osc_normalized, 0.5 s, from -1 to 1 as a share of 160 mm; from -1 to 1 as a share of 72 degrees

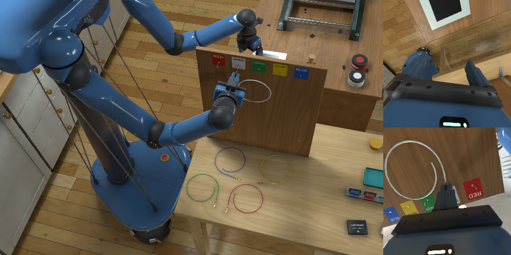R 555 -1 504, -10 95 -30, -99 -5 16, 4. L 505 385 181, 8 2 -100, 88 -47 6, 94. Camera 873 -980 1783, -26 49 -83, 94 33 -9

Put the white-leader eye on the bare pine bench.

[0.007, -0.126, -0.001, 0.000, 0.000, 0.000, 0.99, 0.000, 0.000, 0.000, 0.000, 0.000, 0.000, -1.00]
